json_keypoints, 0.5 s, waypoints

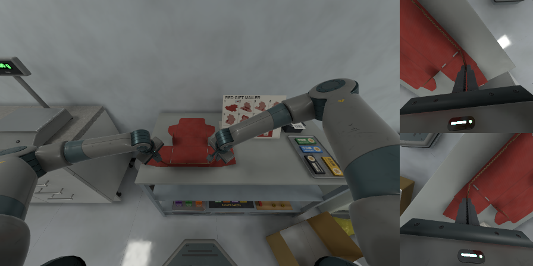R 570 -100 74, 29 0 -96, 77 59 24, 2. L 566 237 73, 30 0 -96, -78 58 -24, 5. Base. Head 0 45. Camera 136 1 716, 70 0 -71, 0 -100 0
{"right": {"points": [535.4, -100.4, 188.8, 561.8, -106.4, 71.4, 579.0, -93.2, 76.7]}, "left": {"points": [530.3, 236.4, 187.4, 555.9, 244.2, 69.7, 575.6, 229.7, 75.7]}, "base": [0.0, 0.0, 0.000], "head": [0.002, 0.786]}

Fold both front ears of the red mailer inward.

{"right": {"points": [549.0, -52.9, 190.2, 600.8, -60.8, 81.6, 597.7, -39.1, 80.8]}, "left": {"points": [545.9, 189.7, 190.0, 597.6, 200.7, 81.5, 594.5, 174.2, 80.6]}, "base": [0.0, 0.0, -0.001], "head": [0.004, 0.786]}
